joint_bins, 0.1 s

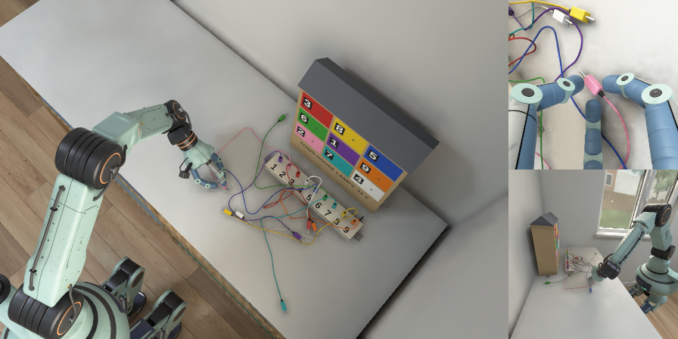R joints -10 35 94 -50 66 -41, 483 -78 21, -7 -69 -72, 8 71 -70, 23, tips 0 -20 146, 17 10 146, -17 10 146. Torso joints 166. Base. Camera 143 -432 1284, 31 21 -92, 58 -81 1

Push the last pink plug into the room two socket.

129 128 129 127 127 128 41 128 128 128 128 128 128 128 128 128 128 128 128 128
